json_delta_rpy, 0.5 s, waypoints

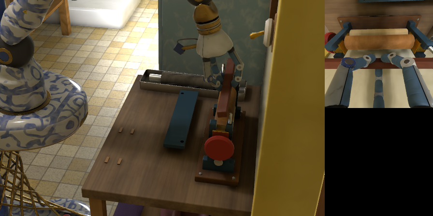R 631 23 202, 28 -1 -96, 48 87 13, 22, tips 0 -17 146, 14 6 144, -22 12 148. Base. Camera 726 -1081 840, -19 82 -55, 97 22 0

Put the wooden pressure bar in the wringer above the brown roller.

{"arm": {"position": {"x": -0.5, "y": -0.7, "z": -24.9}, "grip": 0.05, "thumb": {"thumb_x": 0.0, "thumb_y": 4.5, "thumb_z": -1.9}, "index": {"index_x": -5.1, "index_y": -1.4, "index_z": -2.7}, "middle": {"middle_x": 13.7, "middle_y": -7.2, "middle_z": -5.9}}}
